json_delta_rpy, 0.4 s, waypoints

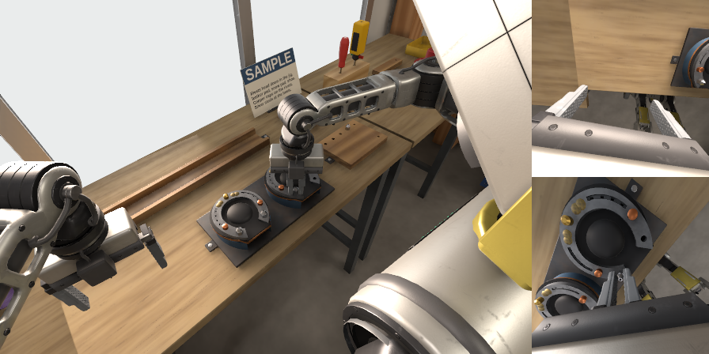R 417 -43 69, 0 0 -100, -62 -78 0, 13. L 361 343 167, 0 0 -100, -3 -100 0, 110. Base. Camera 62 246 582, 60 -35 -72, -56 -83 -6

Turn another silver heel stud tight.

{"right": {"rotation": {"roll": 0.3, "pitch": 0.1, "yaw": -49.7}, "grip": 0.00}, "left": {"position": {"x": 0.7, "y": 0.3, "z": 1.2}, "rotation": {"roll": 0.1, "pitch": -0.2, "yaw": 0.8}}, "base": {"forward": -0.1, "left": 0.0, "turn_left": 0.0}}
